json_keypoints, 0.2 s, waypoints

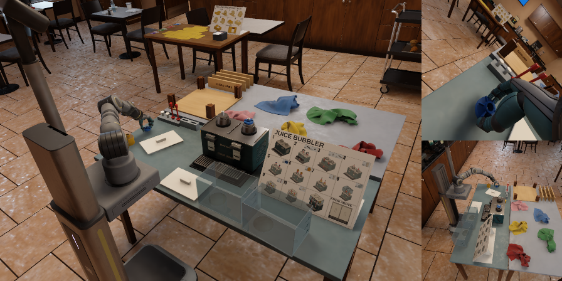R 531 397 37, 0 0 -100, 100 0 0, 39, tips 13 13 104, 18 65 105, 3 65 105. Base. Camera -487 -956 1005, 64 53 -55, 60 -79 -7
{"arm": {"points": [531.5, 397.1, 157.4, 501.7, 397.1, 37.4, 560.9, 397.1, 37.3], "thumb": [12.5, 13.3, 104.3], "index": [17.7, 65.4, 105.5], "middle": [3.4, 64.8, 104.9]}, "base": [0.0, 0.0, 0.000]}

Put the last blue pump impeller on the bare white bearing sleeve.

{"arm": {"points": [548.1, 311.9, 224.0, 525.4, 311.7, 104.0, 570.0, 311.7, 103.9], "thumb": [12.7, 18.8, 104.1], "index": [17.6, 61.2, 104.6], "middle": [3.3, 62.7, 105.2]}, "base": [0.1, 0.7, 0.000]}
